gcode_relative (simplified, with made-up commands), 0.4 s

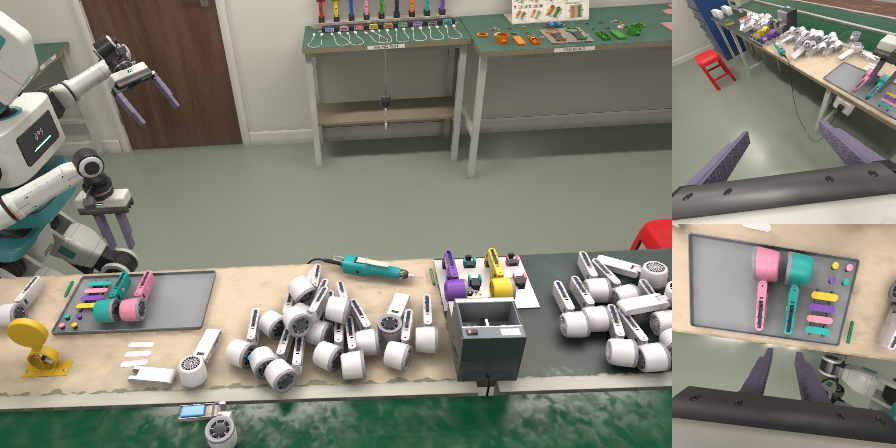R 477 -327 866, 0 0 -100, -100 -3 0, 40. L 494 112 1042, 59 -38 -71, -54 -84 0, 128. Base. Camera 1165 -1407 1752, -7 79 -61, 100 4 -6

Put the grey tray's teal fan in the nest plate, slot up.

T1 G91 G1 X1.7 Y-77.6 Z-17.5 A-3.0 B-0.2 C0.8 S40.3
